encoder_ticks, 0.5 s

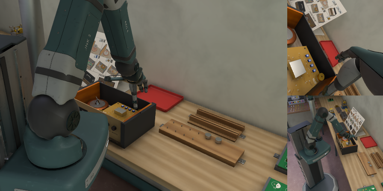R joints -75 25 129 -18 -12, 183 491 149, 15 10 -98, 10 99 12, 96, tips 15 -12 123, 21 105 124, 4 105 125. Torso joints 649. Base. Camera 334 -535 722, -11 87 -48, 99 16 5
1195,2334,3510,1843,1917,96,15,-12,123,21,105,124,4,105,125,649,0,0,2048

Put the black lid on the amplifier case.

1135,2320,3520,1868,1947,69,15,8,125,21,86,126,4,88,126,649,0,0,2048
